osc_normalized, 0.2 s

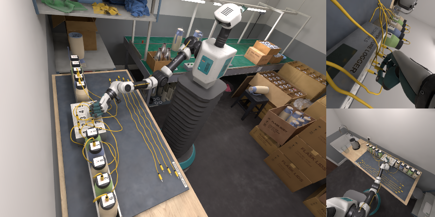R 787 -237 139, 87 -39 -30, 40 92 -3, 0, tips 18 37 106, 18 58 107, 7 45 62, -10 43 56, -22 42 51. Base. Camera 1065 404 870, -62 -39 -68, -68 70 21

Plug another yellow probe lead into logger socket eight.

[-0.001, 0.000, -0.037, 0.000, 0.000, 0.000, 1.00, 0.000, 0.000, 0.000, 0.000, 0.000, 0.000, 0.000, 0.000, 0.000, 0.000, 0.000, 0.000, 0.000, 0.000, 0.000, 0.000, 0.000, 0.000]
